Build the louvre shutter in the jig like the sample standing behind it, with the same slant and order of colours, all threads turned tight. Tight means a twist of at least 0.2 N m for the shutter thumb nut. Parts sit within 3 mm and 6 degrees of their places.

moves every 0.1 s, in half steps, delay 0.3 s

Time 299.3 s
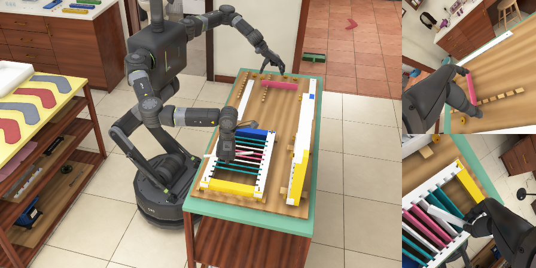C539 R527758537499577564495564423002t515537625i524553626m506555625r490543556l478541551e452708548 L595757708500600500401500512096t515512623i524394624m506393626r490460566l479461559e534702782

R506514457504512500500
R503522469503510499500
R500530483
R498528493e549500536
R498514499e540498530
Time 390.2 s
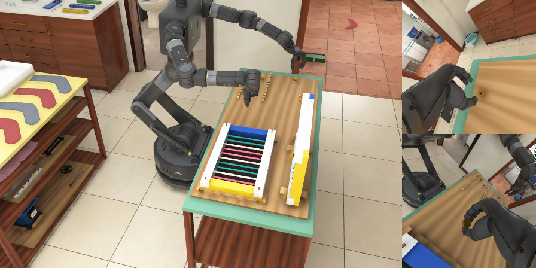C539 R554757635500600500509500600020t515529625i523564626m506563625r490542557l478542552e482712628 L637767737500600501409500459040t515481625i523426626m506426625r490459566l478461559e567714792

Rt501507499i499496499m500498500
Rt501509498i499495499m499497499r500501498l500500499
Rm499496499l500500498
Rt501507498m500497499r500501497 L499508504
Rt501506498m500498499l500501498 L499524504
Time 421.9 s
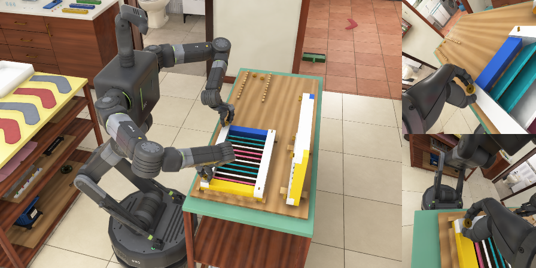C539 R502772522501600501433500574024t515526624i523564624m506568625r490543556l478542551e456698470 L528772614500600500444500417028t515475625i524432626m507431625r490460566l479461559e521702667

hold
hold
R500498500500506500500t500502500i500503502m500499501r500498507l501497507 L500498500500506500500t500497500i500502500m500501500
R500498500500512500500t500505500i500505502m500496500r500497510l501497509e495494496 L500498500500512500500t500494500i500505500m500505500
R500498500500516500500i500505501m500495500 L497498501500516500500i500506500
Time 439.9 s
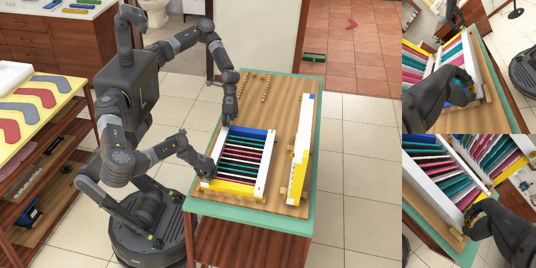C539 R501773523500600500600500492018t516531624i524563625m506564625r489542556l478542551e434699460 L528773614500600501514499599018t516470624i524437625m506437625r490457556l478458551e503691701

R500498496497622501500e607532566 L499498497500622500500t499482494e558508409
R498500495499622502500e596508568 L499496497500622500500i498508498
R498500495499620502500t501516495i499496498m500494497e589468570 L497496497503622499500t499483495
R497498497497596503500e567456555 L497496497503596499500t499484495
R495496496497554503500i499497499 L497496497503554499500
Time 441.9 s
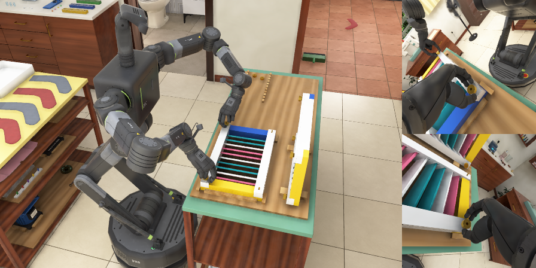C539 R502773522500600500587500451027t513525624i524566625m506567625r490543556l478542551e454693469 L528773614500600501553499584027t516474624i524431625m506432625r490457556l478458551e510699693

R498500499500428500500i500502500m500501500r500500504l500500503 L497498501500430500500l500500503
R498500499500436500500r500498505l500499503e477468498 L498498499500438500500m501499500r500500503l500500503e483490517
R498500499500444500500r500500504 L498498499499444502500t500501500r500500502l501500502e485514516
R500498500502446501500l501497504 L500500500499444502500r500500502e485532518
R500496500502448501500r500500502e510464512 L500498500500446500500r500500502l501500501
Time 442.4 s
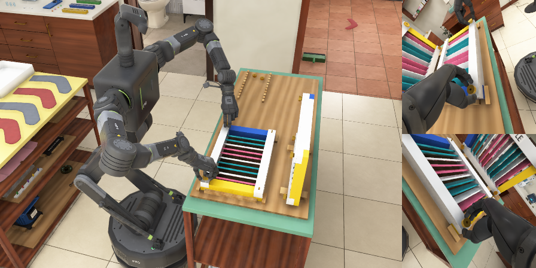C539 R501773522500600499598500522027t514525624i524567625m506568625r490542559l478541553e436688461 L527772614500600501485499599027t516474624i524431625m506432625r490460562l478460556e501692703

R500496500500452500500r500500502l501499503e506484507 L500498500501452498500r500500502l500500501
R498500499500458500500t501500501r500500502l501500502 L500498500499456497500r500500502l500500501
R500498500501460498500i500501501r500500502e501504498 L500498500500460500500
R502498501501460498500 L500498500500460500500l500501501
R499500502500460500500r500499501l500501501e489550485 L500498500500460500500
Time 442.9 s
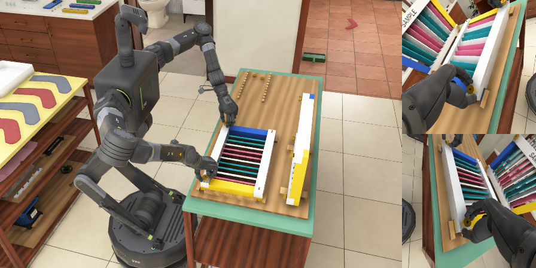C539 R501773522499600500579501561028t514525624i524568625m506568625r490542563l479538558e436680463 L527773614500600500444500583029t515475624i523431625m507431625r490460565l478460558e498697706

R497500501499452502500e489566483 L500500500500452500500
R496498499500436500500r500499501 L500498500500436500500l501500501
R498498499500418500500r500499501e516572497 L499500497500420500500
R500498500500404500500 L499498497500404500500e560524426
R500500500500390500500 L500500500500392500500
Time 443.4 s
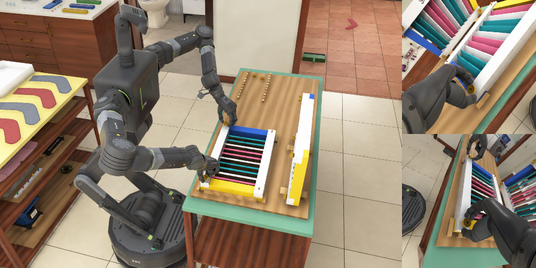C539 R502773522499600499551501586028t515525625i524569626m506568625r490541565l479539559e436687461 L528773614500600500417500556029t515475624i523431625m507431625r490460566l478461559e500701704

R502496501501380498500 L500498500500382500500e565528390
R499500502500378500500 L497502501502378501500e560524386
R497498501499380502500 L498498499502380501500e553492388
R497498501499380502500 L497498501502380501500e544458395
R497498501498406499500 L497496501502406501500e529454423
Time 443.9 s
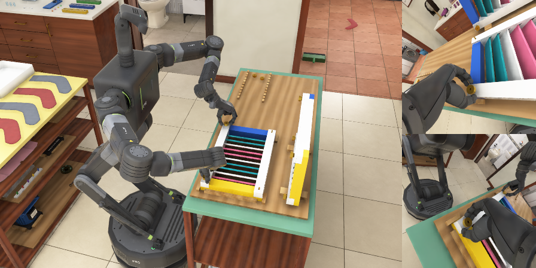C539 R502773522501600500465500594029t515525625i524569626m506568625r490540566l479539559e448698465 L528773614500600499404500471029t515475624i523431625m507431625r490460566l479461560e513708686

R497496501498452499500 L497496501502450501500
hold
hold
hold
R498500499500506500500t500504500i500495500m500497501 L500498500500506500500t500497500i500502500m500503500e501488498
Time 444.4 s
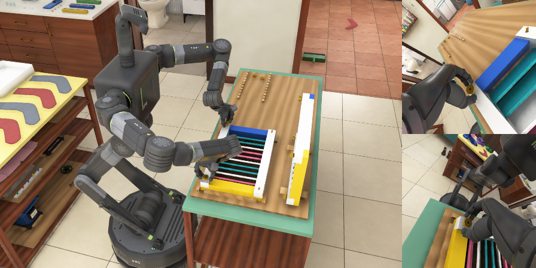C539 R502773522500600500412500547029t515525625i524569626m506568625r490540566l479539559e465699476 L528773614501600500448500415029t515475624i523431625m507431625r490460566l479461560e522703666

R500500500500512500500t500506500i500493500m500496501 L499498502500512500500t500495500i500504500m500505500e500482500
R498498499500514500500t500506500m500495500 L497498501500516500500i500504500e500476500
R497498501498522499500t500504499i499497499m500498499 L497498501500522500500t500495500i500504500m500504500
R497498501498554499500t501509497i499496498m500495497r500500498l500500498 L499498502500554500500t500496499i500501500m500503499e493472523
R498498499500592500500t502515495i499494498m500493497r500500497 L499500502500592500500t501484495i499507498m499508497r500500498l500500498
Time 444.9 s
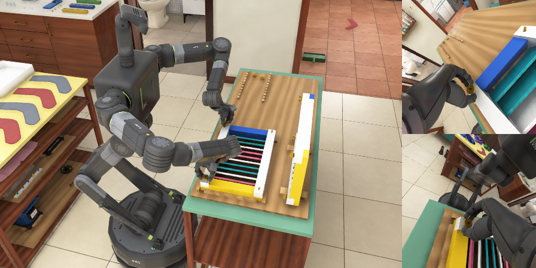C539 R502773522500600500414500551021t515529625i524564626m506566626r490540566l479539559e464699476 L528773614501600500443500418023t516472624i523434625m507434625r490460566l479461560e522701666

R498498499501614498500t502512497i499495499m500494498l501500497e414500444 L497498501500614500500t501476491i499510496m499511495r500500497
R500498500501620498500t501512496i499494498m500493497r500500497 L497498501500620500500t501476491l501500497
R499496502501620498500t502513496i498493498m500491497r500500497l501501498e407490456 L499498502500620500500t500476491i499510497m500512495r500500497
R502496501501616498500t502515495i498492497m499490496l500500498 L499496502500616500500t499478492r500500497l501499498
R503496499501600498500t502516495i498491497r500500497l500500498e432478476 L499496502499600497500r500500497l500500498
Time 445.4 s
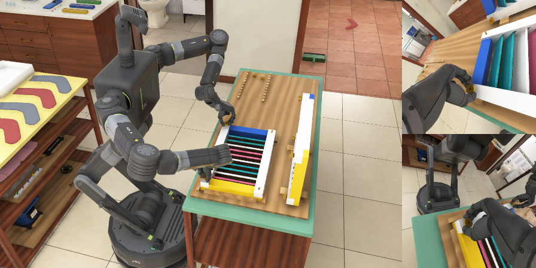C539 R501773522500600499462501593018t515531624i524563625m506566625r490540563l479539557e453699468 L528773613500600500405500469017t517469624i524437624m506436625r490460564l479461558e519695674

R503498499501584498500l500500498e451468483 L499496502499584497500t499479492i498509497r500500497l500500498
R503496497499574497500t501517494r500501497l500501498 L502496501498574499500t499480493i498508497m500511495r500500497l500500498
R503496497499566497500l500501498 L502498501497566501500t499482494i498507498m500511496l500499498
R503496499501560498500e476492495 L502496501497560501500i499507498r500499498l500499498e480470514
R503496499501554498500i498490497m500490496r500501498l500501498e477514493 L500498500500554500500t498483494m499510496r500499498l500499498
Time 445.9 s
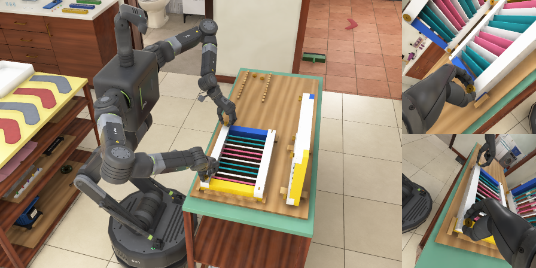C539 R501773522499600500546501589018t516532624i524563625m506565625r490540559l479540554e435695460 L527773614500600501415500552017t517469624i524437625m506436625r490460560l479460555e506690697

R503498497498550499500t500518494 L501498498500550500500t498486496i499506499m499509497
R504496495498550499500r500501499 L500498500500550500500t497490497i499504499m500507497r500499499e503462486
R504496495498548499500r499502499 L502496501500548500500t498488497l500499499e502478490
R504496495499546497500 L502498501500544500500t498489497i500503499r499499499e502494494
R502498494498542499500 L503498499501542498500r499499499e503508499
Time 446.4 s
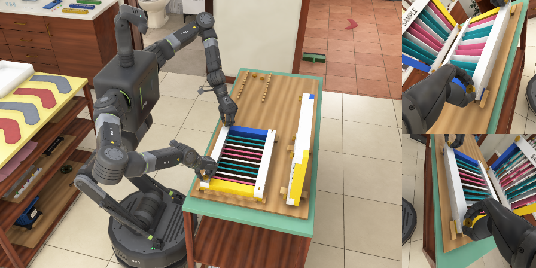C539 R501773523499600500582501557018t516532624i524563625m506565625r490542556l478542551e429694459 L527773614500600500450500586018t516469624i523437625m506436625r490459557l478459552e502682700

R502496494498542499500t499517494i499491497m500491497 L503498499501542498500t499487496i499504499m499508497r499499499
R504498495498542499500 L503498499500542500500t499485495i499505498r500499499e497544518
R504498495498548499500 L501498498500546500500m499508497e500562517
R502498494498564499500t499516495 L501498498500564500500m500508497r500499500e503576508
R502498494497580501500i498492498 L501496496500582500500t498483495i499506499m500509497e515574493
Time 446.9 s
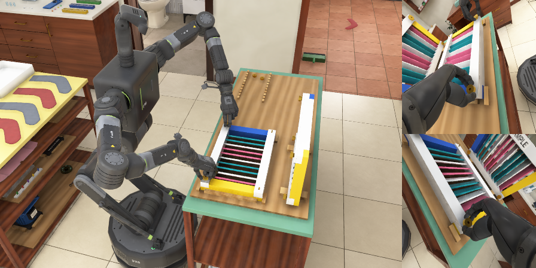C539 R501773523500600501597500523018t516532624i524563625m506565625r489543556l478542551e429699458 L527773614500600501484500599018t516470624i524437625m506436625r490458556l478458551e503682699

R502498494497596501500 L501496498500598500500t499481494i499507498m500510496
R503498493497610501500t500515495 L501496498500610500500
R500498494498618499500i499493498m500492497 L500498496500618500500t498482494e559516418
R500498494497622501500t499515495i499494498m500493497e607532566 L500496496500622500500t498483494i499506498m500509496
R498498495497620501500i499495498e602496571 L500496496502622501500
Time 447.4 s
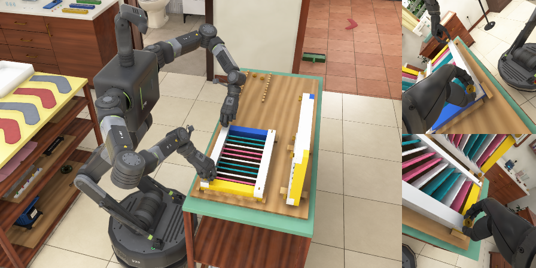C539 R501773523500600501592501461018t515531624i524562625m506565625r489543556l478542551e441704462 L527773615501600500546499589017t516469624i524437625m506436625r490457556l478458551e505697698

R496498494497622503500t500514496m499494498e593462570 L498496495502624501500t498484495
R496498494497598501500t501515496e567454553 L497496497502598501500
R495496496497554501500 L496496499503554499500
R493496495t501516495m500493497 L496496499503518499500
hold
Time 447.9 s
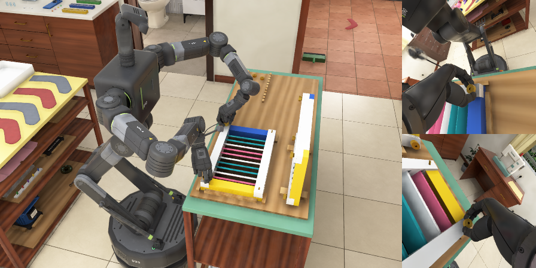C539 R502773523501600501515501401018t514530624i524561625m506565625r489543556l478542551e466706477 L528773614500600499600500508018t516469624i524437625m507436625r490457556l478458551e518699677

hold
R495498496499494502500t501512496i499497499m500495498e500490500 L496496499502494501500t498488496i499505498m499507497
R495498496499482502500t500504499i500499500m500498500e502470501 L494496498502482501500t499496499i500502499m500502499
R495496496499446502500t500499500i500501500m500501500e489456489 L494496498501446498500t500501500i500499500m500499500
R495496496499412502500t500499500i500501500m500502500 L494496498501410498500t500501500
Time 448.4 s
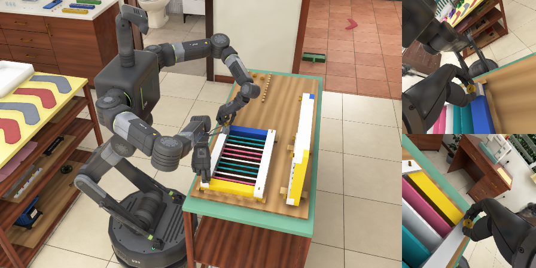C539 R502773523501600500500500400018t514530624i524561625m506564625r489543556l478542551e470703481 L528773614500600499600500494018t516469624i524437625m507436625r490457556l478458551e520699672

R495498496499390502500t499499500i500502500m500503500 L496496499500386500500t500501500i500498500m500498500
R495500496500384500500t499499500i500503500m500503500 L497498501501382503500t500502500i500498500m500497500e451500590
R496498499498384499500t499499500i500503500 L497498501500382500500i500497500
R496498499498388499500 L497498501500384500500i500499500e445482578
R496498500498398499500t499499499e393502443 L497498501500394500500
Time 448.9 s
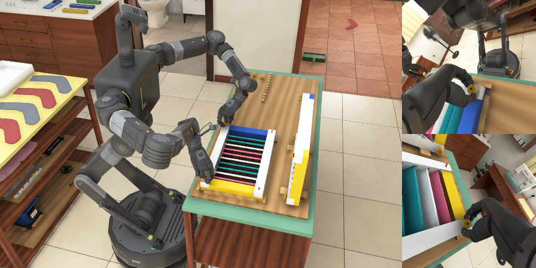C539 R502773522500600500557500418024t515526625i524563625m506566625r489543556l478542551e464696476 L528773614500600500584500555023t516473624i524435625m507434625r490457556l478458551e515700684

R496498499500410500500i500501500r500499502l500499501e401514456 L497498501500408500500
R498498499500418500500t501500500i500502500r500498504l500499504 L498498499498418499500t500501500i500499500r500502502l500501502
R499498497501426498500t501500500m500501500r500499503l500499503 L498498499498426499500i499499500r500503504
R500498500501432498500r500498506l501499505 L498498499498434499500t499501500r500502506l501502506e480498520
R498498499500438500500i500501500l501499504 L496498499500438500500r500501505l501501503e482520519
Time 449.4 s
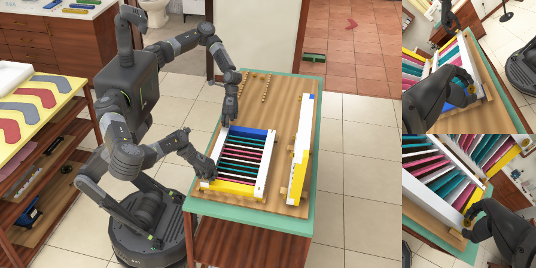C539 R501773522500600500599500489027t514525624i524566625m506568625r490543557l478541551e441694462 L528773614500600501509499600026t516474624i525433625m507432625r490457556l478458551e503695701

R500498500500442500500r500499505l500500503 L498500499499440502500e482540519
R500498500500450500500l500500502 L502498501500446500500r500500502l501501503
R500498500500456500500r500500502 L502498501500452500500r500500502e493534508
R500498500500460500500l501500501 L502498501500456500500r500500502
R501498498500460500500l501500501e522460515 L500498500500458500500r500500502l500500502e497538501
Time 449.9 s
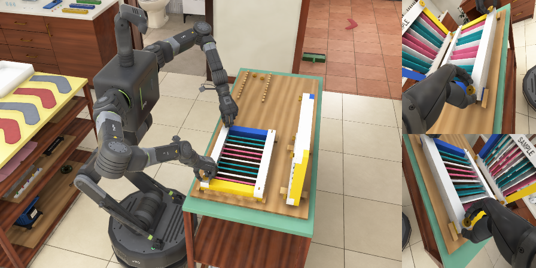C539 R501773522500600500590500543029t515525624i524568625m506569625r490540564l478540558e432689460 L527773614500600500456500590027t515474624i524432625m507432625r490460563l478460556e498697706

R501498498500460500500e512486507 L500498500501458498500
R500500500500456500500e498526493 L498500499500454500500r500500501e506540489
R497500501500450500500l500499501e489558485 L501498498498448499500i500499501
R497498501500446500500 L498498499500446500500
R498498499500446500500e497564492 L500498500500444500500
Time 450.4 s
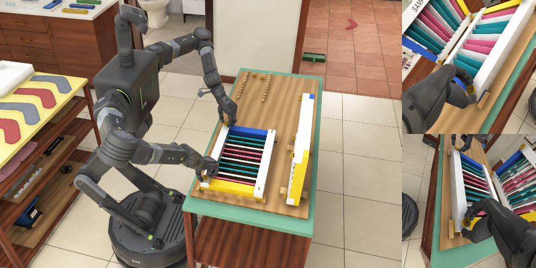C539 R502773522500600499570500571029t515525624i524568625m506569625r490540566l479540559e437680463 L528773614500600500426500567027t515475624i524432625m507432625r490460566l479461559e497705707

R500498500500434500500 L500498500500432500500
R498500499500412500500 L500500500500408500500
R499498502501418498500 L498498499502414501500e553530422
R499498502502452501500 L498500499502450501500
R499498502500484500500
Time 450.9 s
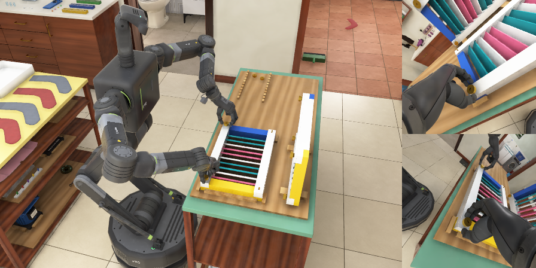C539 R501773522500600499527501596029t515525624i524568625m506569625r490540566l478539560e436694461 L528773614500600499402500521028t515475624i524431626m507432625r490460566l479461560e503712700

R497498501 L497500503
hold
hold
hold
hold
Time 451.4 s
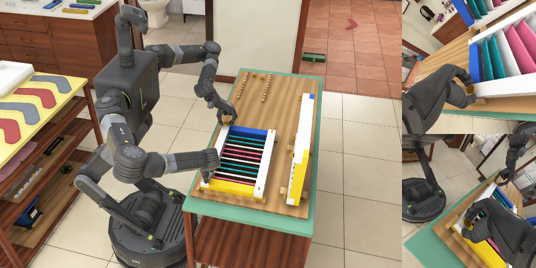C539 R502773522500600500497500600029t515525624i524568625m506569625r490540566l478539560e443697463 L527773614500600500401500490028t515475624i524431626m507432625r490460566l479461560e509716690

L500500500
hold
hold
hold
R497498501500506500500t500504500i500497500m500495500 L500498500500506500500t500495500i500507500m500505500
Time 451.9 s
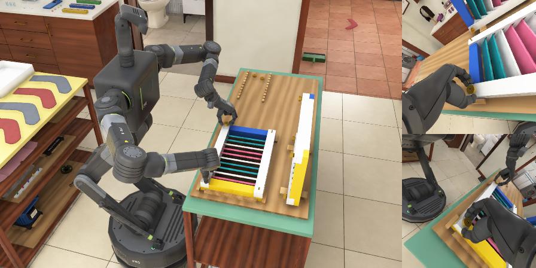C539 R502773522500600500497500600029t515525624i524568625m506569625r490540566l478539560e443697463 L528773614500600500401500490028t515475624i524431626m507432625r490460566l479461560e509716690

R499498502500512500500 L500498500500512500500
R499498502500514500500i500497500m500495500 L499498502501514498500t500495500m500505500
R499500502500520500500t500503501i500496501m500501500 L499498502501520498500t500495499i500502499m500501499
R498500499500546500500t500503501i499501501 L499498502500548500500t501488497i499505498m499504498r500499498l500500498
R498500499498574499500t500501500i499500500m500498499 L499498502500578500500t501481494i499508497m499507497r500500497l501500497
R498498499500582500500t501511496i499494497m500492497r500500498l501501498 L499496502498586499500e448464568
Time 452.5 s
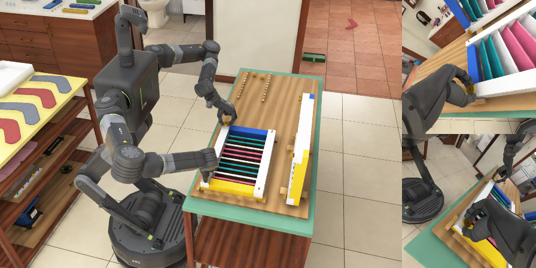C539 R502773522500600500505500600022t515528624i524566625m506565626r490540566l478539560e442697462 L528773614500600500400500497021t516472625i524437626m507436626r490460566l479461560e509716691

R499498502501574498500t501512495m500491497r500500497 L499496502498576499500t499481494i499508497m500508497r500500497l501499497
R500498500501562498500t501513496i499493498m500491497l501501497 L502496501498566499500r500500497
R500496500500558500500t502515495i498492498m499490497r500500497l501500497 L502498501498562499500t499483495l500500498e476472525
R500496500500560500500t502517495i498491498r500500497e481504495 L502496501498562499500r500500497l500500498
R499496502500560500500l500500498 L502496501500562500500
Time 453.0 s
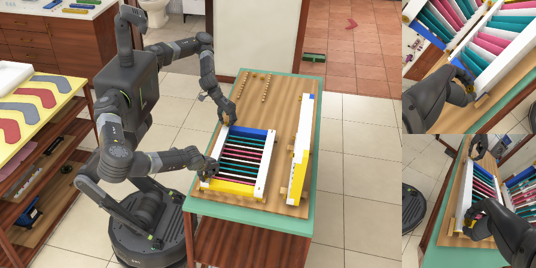C539 R501773522500600499558501581019t515531624i524565625m507564625r490540564l479540558e433693460 L527773614500600501416500554017t517470624i524438625m506436625r490460562l479460556e500710704

R500496500500562500500t502516495i499492498r500501497l500500498 L502496501500564500500t498484495i499507498r500499497l500499498
R500496500500562500500t502515495l500500498 L502496501498564499500m500507497l500499498
R500498500501564498500m500492496r500501497l500501498 L502496501498566499500r500499498
R500496500501566498500t501512496i499494498m500493497l500501498 L503496499500570500500t498485495l500499499
R503496499501570498500r500501498l500501498e537516510 L503496499500574500500r500499499l500499499
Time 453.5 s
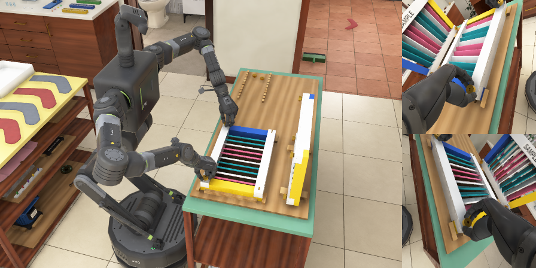C539 R501773522499600499590501543018t515531624i524565625m506564625r490540560l479540554e430695459 L527773614500600501455499589017t517470624i524438625m506437625r490459558l479460553e496704708

R503496499500580500500 L503496497498582499500e528520470
R503496499500590500500r500501499l500501499 L503496499498592499500
R503498499500598500500r500501499 L501496496499604502500r499499499
R501496498500606500500t501515495i499494498e602528552 L501496496499614502500
R501496498500610500500t501518494i499493498m500492497r500501499 L501496496499616502500t497484495i498508498
